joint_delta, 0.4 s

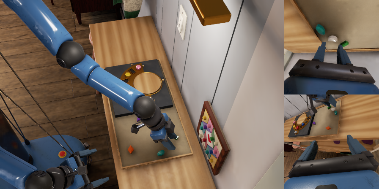R joints 17 -5 108 51 -81 132, 497 -161 989, 49 66 -58, 64 -72 -28, 94. L joints -20 38 46 -12 -59 28, 718 27 927, 47 2 -88, -6 100 -1, 38. Torso joints 787. Base. Camera 752 -556 1981, -15 58 -80, 97 25 0

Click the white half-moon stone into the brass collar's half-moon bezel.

L499508464491526509500 B500500500
